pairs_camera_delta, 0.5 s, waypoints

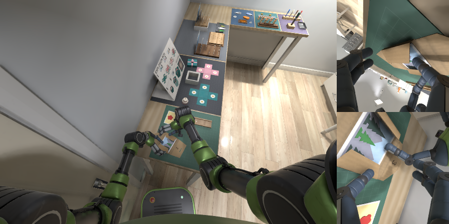R -18 142 972, -66 54 52, -71 -20 -68, 71, tips 0 -44 146, 12 44 147, -12 44 147. L -40 225 946, 66 56 50, -11 -59 80, 73, tips 0 45 145, 12 -44 147, -12 -44 147. Base. Camera 956, 0 -53 -85

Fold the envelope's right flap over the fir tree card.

R: position x=+15 y=-15 z=+4 rotation rx=+0.0 ry=-0.1 rz=+0.0 grip=+1 thumb thumb_x=+0 thumb_y=-1 thumb_z=+0 index index_x=+0 index_y=+1 index_z=+0 middle middle_x=+0 middle_y=+1 middle_z=+0 | L: position x=+0 y=+5 z=+5 rotation rx=-1.4 ry=-0.3 rz=+0.4 grip=+11 thumb thumb_x=+0 thumb_y=+11 thumb_z=+0 index index_x=+0 index_y=+0 index_z=+0 middle middle_x=+0 middle_y=+0 middle_z=+0 | base forward=+0 left=+0 turn_left=+0.0
